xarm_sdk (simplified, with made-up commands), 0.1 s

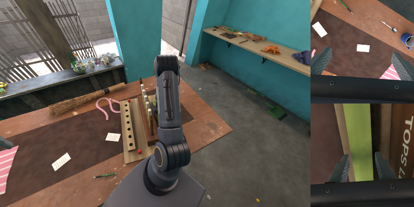R 329 -474 58, -1 0 -100, 56 83 0, 46. L 406 184 517, 0 0 -100, 0 100 0, 110. Base. Head -49 50. Camera 23 -59 829, 42 -48 -77, -76 -66 0
right.set_servo_cartesian([329.2, -473.5, 57.8, -179.9, -0.4, 145.6])
right.set_gripper_position(354)
left.set_servo_cartesian([406.1, 184.5, 517.4, 180.0, -0.1, 180.0])
left.set_gripper_position(850)
base.move(0.0, 0.0, 0.0)
head.move(-49.0, 50.1)

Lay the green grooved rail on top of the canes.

right.set_servo_cartesian([329.0, -473.7, 45.2, -180.0, -0.3, 145.7])
left.set_servo_cartesian([405.9, 184.7, 517.4, 180.0, 0.0, 180.0])
base.move(0.1, 0.1, 0.0)
